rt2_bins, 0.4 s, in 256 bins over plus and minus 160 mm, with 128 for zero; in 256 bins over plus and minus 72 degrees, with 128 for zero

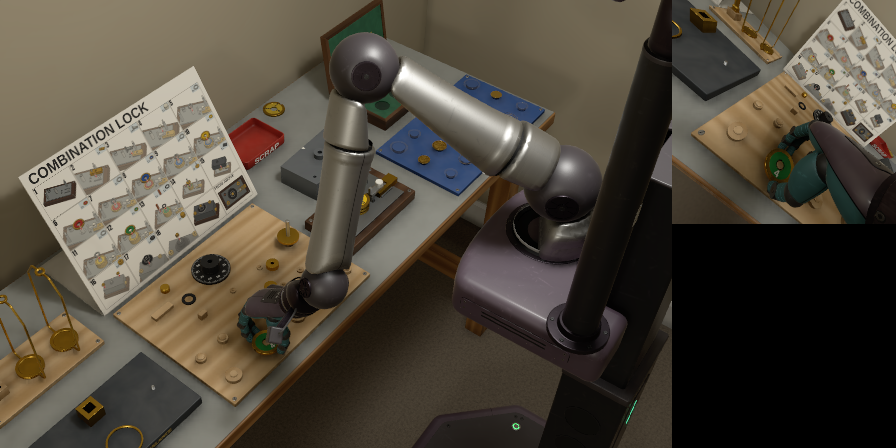R 421 296 16, 0 0 -100, 100 8 0, 45, tips 16 15 124, 24 76 125, 6 75 125, -9 41 58, -21 39 53. Base. Camera -231 985 1272, 41 -57 -71, -81 -59 0

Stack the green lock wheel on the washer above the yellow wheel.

0 129 120 144 128 128 128 175 128 128 128 128 128 128 128 128 128 127 128 127 128 129 127 128 128 128
